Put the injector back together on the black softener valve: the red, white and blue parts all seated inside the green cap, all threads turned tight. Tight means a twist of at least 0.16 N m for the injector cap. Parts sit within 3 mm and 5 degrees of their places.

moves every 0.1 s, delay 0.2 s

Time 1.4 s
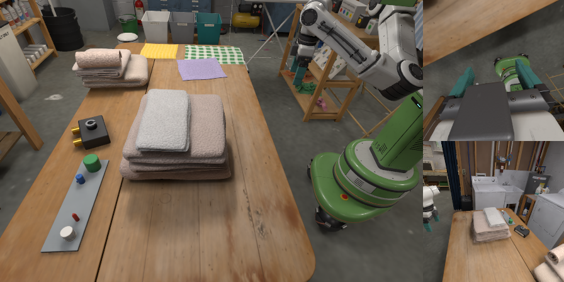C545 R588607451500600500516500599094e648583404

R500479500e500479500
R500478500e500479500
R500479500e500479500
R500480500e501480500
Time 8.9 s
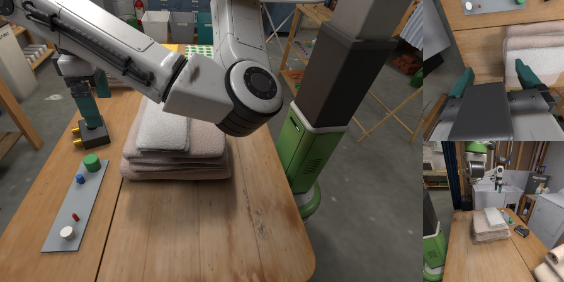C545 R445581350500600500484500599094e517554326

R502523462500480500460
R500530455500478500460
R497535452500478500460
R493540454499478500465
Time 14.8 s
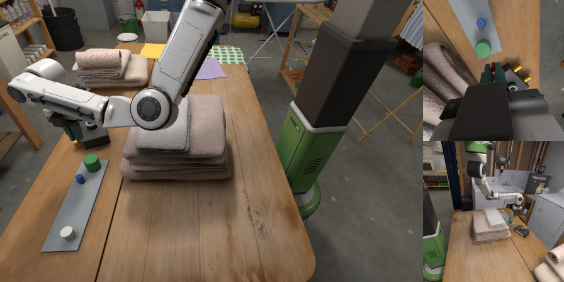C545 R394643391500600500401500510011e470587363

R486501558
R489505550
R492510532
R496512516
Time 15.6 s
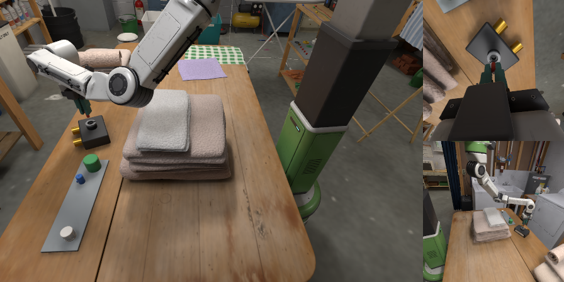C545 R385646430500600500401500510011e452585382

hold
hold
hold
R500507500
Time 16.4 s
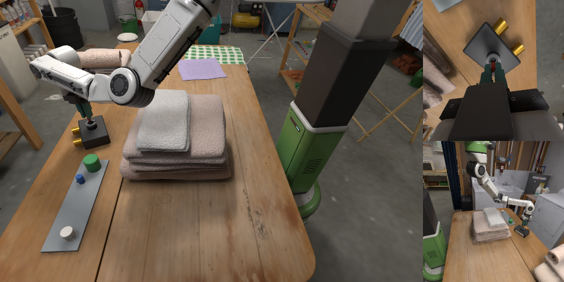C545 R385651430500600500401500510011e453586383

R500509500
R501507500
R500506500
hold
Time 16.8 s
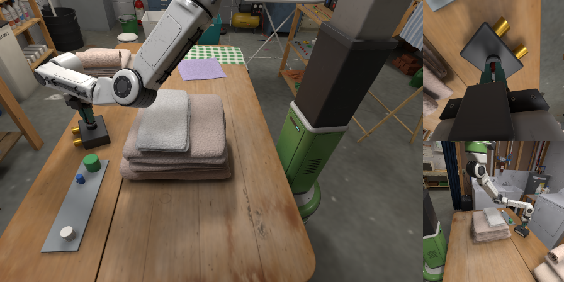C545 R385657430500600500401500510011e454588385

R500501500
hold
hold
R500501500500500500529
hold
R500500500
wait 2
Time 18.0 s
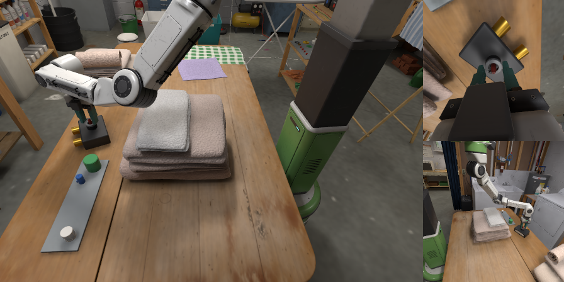C545 R385658430500600500401500510040e454588385

R506473468
R510483451
R512496440
R513505435
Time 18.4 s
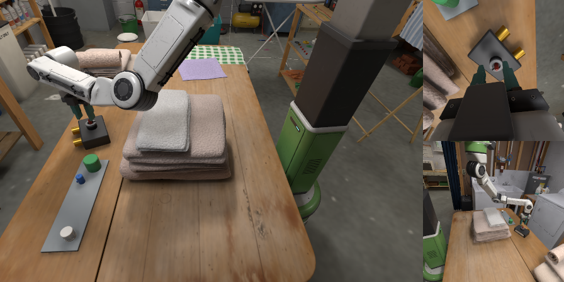C545 R386648424500600500401500510040e456587378

R513508435
R513510435
R513512436e526501482
R512515442
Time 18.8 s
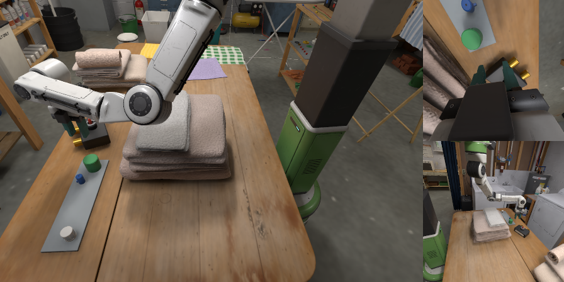C545 R391648397500600500401500510040e468588366

R510518453
R506518470
R503515485
R501510495
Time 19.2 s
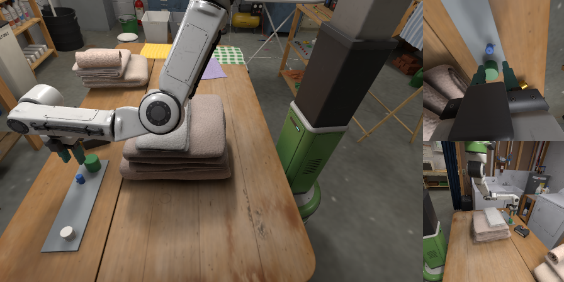C545 R395654375500600500401500510040e477588359

R500505499
hold
hold
hold
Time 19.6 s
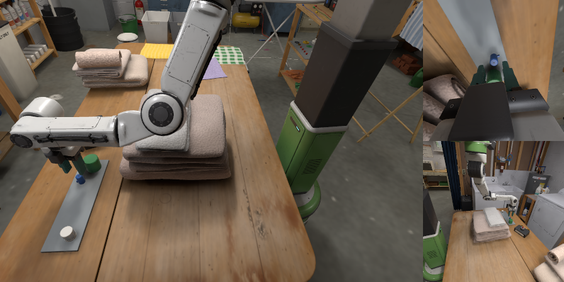C545 R396660369500600500401500510040e478588359

hold
R500506500
R500514500
R500521501
R500524500
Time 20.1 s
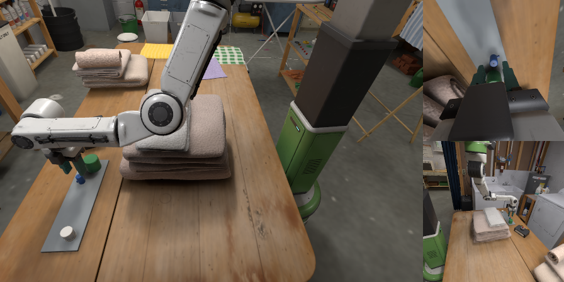C545 R396661369500600500401500510040e478589359

R500521500
R500514500
R500506500
hold
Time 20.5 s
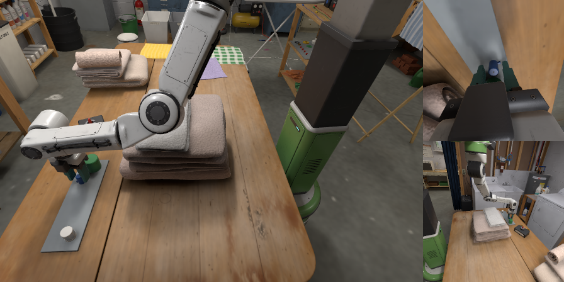C545 R396670369500600500401500510040e476590362

R500500500
hold
R501500500500500500478
hold
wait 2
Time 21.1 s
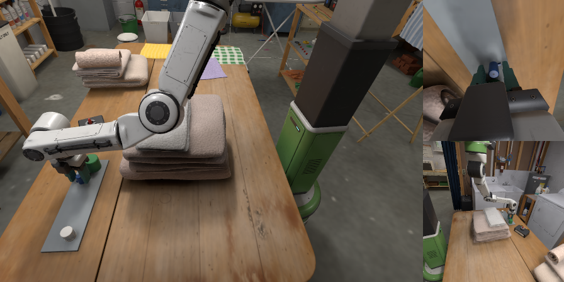C545 R396672369500600500401500510040e476590363

hold
hold
R500499500
R500497500
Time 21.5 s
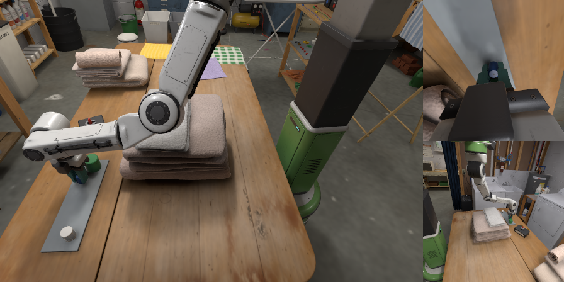C545 R396672369500600500401500510021e476590363

R500494500
R500490500
R500486500
R500483500500503500500
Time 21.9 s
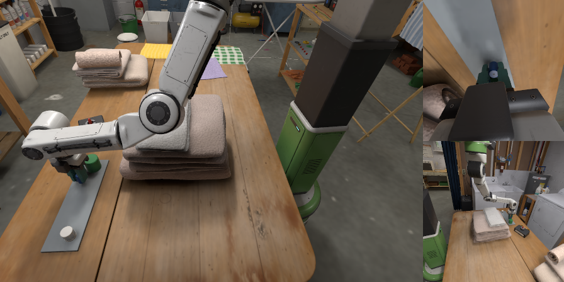C545 R396670369500600500401500510021e476590362

R499480501500507500500
R499476504500514500500
R499474507500522500500
R498475513500529500500
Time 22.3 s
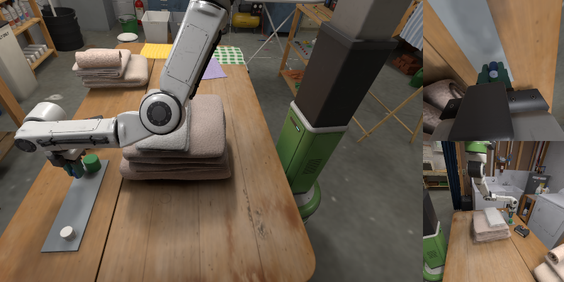C545 R396662369500600500402500517021e477589360

R497477519500533499500
R495480523500535499500
R495483526501535500500
R495487528501535500500
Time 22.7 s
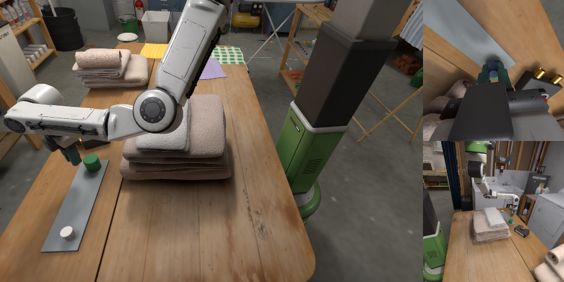C545 R395652375500600500418500558021e476584355

R494489529500535500500
R494492530500534500500
R495493530500534500500
R494493530500535500500
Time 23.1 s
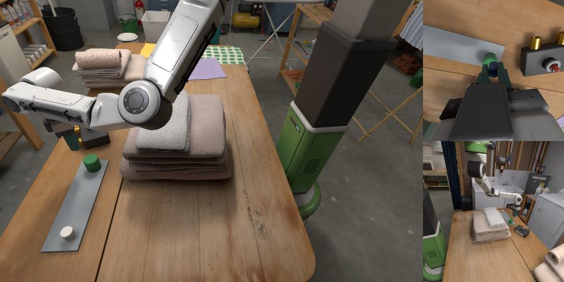C545 R393647387500600500458500591021e469580354

R494493531500535500500
R494494530500535500500
R495494530501535500500
R494493530501535500500e482494512
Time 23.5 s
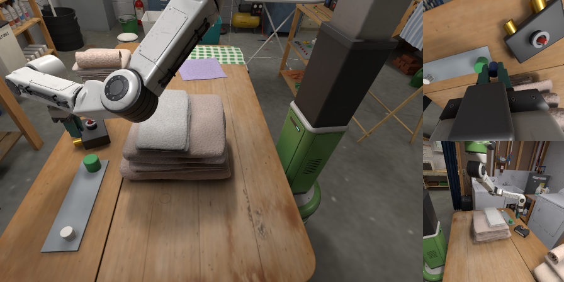C545 R390644400500600500508500600021e461575356

R494494531500535500500e485502517
R494495531500535500500e484501518
R494496530500534500500e483496515
R494496528500534501500e486499517
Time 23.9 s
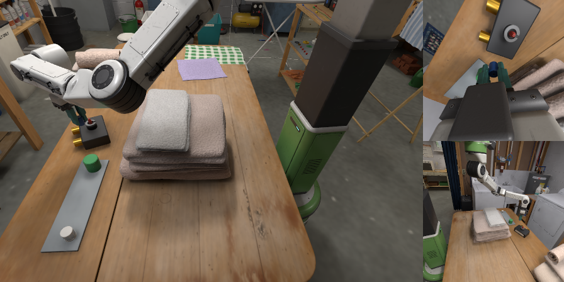C545 R388642412500600500551500586021e453573361

R495498526500534501500e488500516
R496501522500528500500e488498514
R497503518500520500500
R498506514500511500500
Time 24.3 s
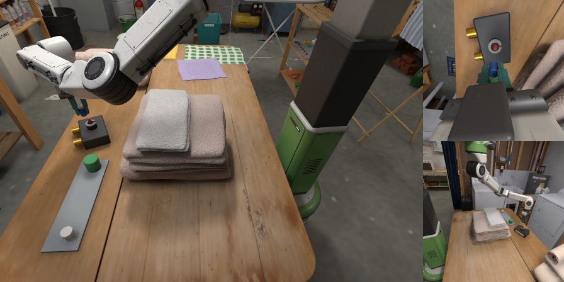C545 R386641425500600500589500545021e447572368

R499507509
R499507505
R499505501
R500504500
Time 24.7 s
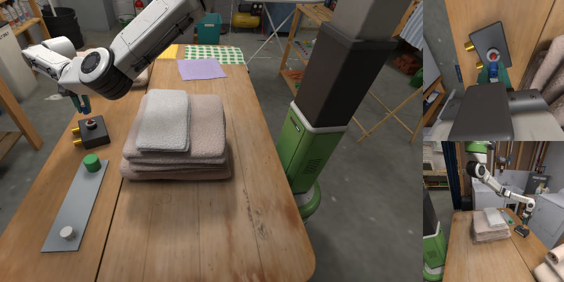C545 R385643430500600500595500532021e444572373

R500504500
R500503500
hold
R501500500
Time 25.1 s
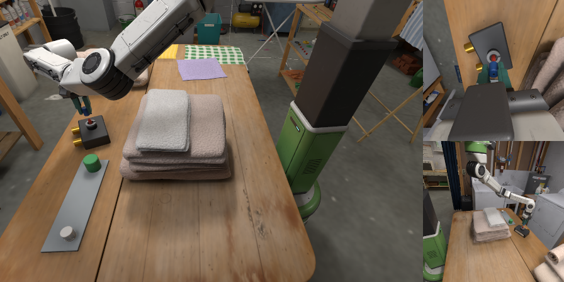C545 R385645430500600500595500533021e444572374

hold
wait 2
R500508500
R500516500
R501520500
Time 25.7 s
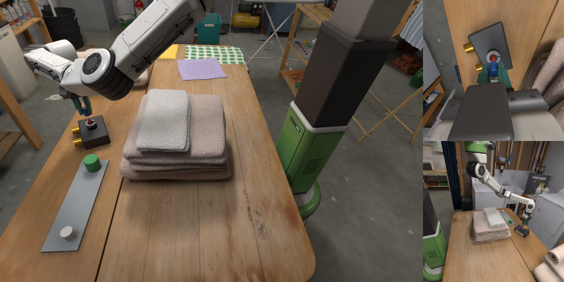C545 R385646430500600500595500533021e444573374

R500520500
R500516500
R500511500
R500507500
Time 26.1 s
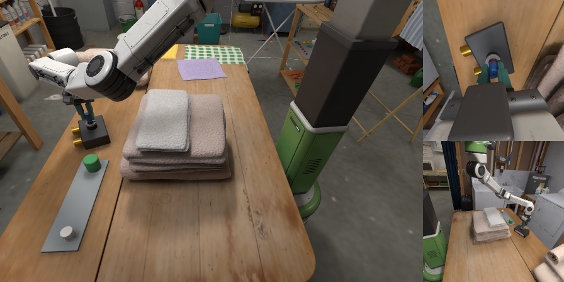C545 R385653430500600500595500533021e445575376

R500506500
hold
R501502500
hold
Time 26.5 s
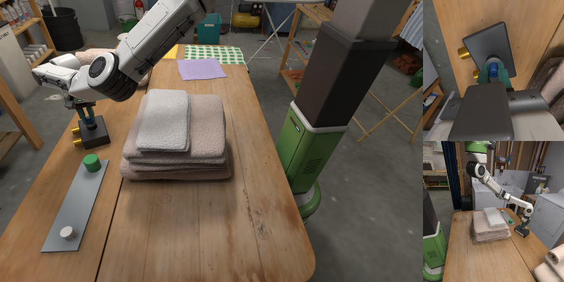C545 R385657430500600500595500533021e445576378

hold
R501501500500500500529
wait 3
R501500500
R500497500
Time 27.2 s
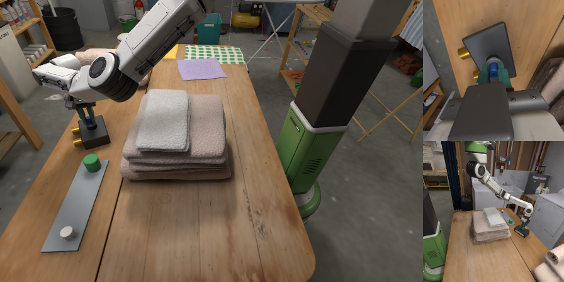C545 R385657430500600500595500533025e445576377

R500490500
R500482498
R502474488500498500500
R506471474500494500500
